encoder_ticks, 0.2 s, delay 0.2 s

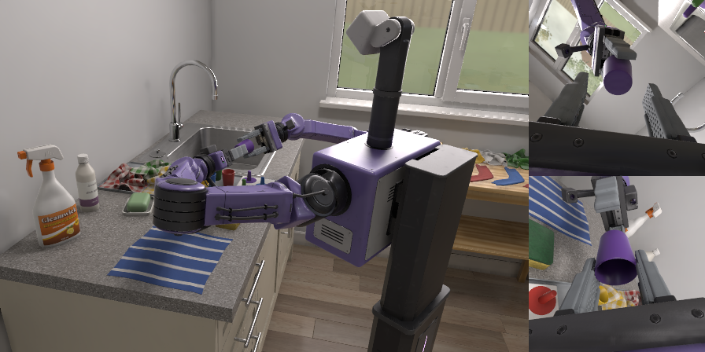R joints 68 45 113 113 117 35 -119, 468 57 1097, 7 99 -14, 45 9 89, 43. L joints 139 75 32 124 35 -46 -75, 449 122 1100, 19 -98 0, 87 17 -46, 66. Torso joints 716. Base. Camera -428 911 1555, 63 -66 -41, -71 -70 4
2824,2557,3336,3336,3380,2443,694,43,3629,2897,2411,3453,2441,1530,1199,66,716,0,0,2048

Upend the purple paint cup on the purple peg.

2825,2557,3336,3336,3380,2443,694,41,3549,2834,2488,3457,2530,1585,1100,66,716,0,0,2048
